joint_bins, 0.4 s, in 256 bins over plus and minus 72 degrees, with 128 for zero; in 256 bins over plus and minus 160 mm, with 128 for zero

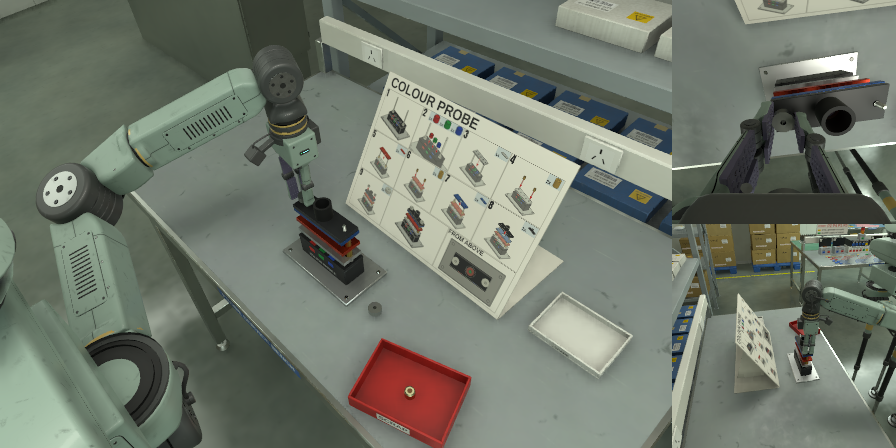R joints -78 104 72 99 73 105 164, 658 211 163, 0 0 -100, -17 -98 0, 23. Torso joints 587. Base. Camera 267 -413 820, 41 56 -72, 73 -67 -11

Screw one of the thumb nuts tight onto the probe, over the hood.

128 128 128 128 128 128 128 82 128 128 128 128
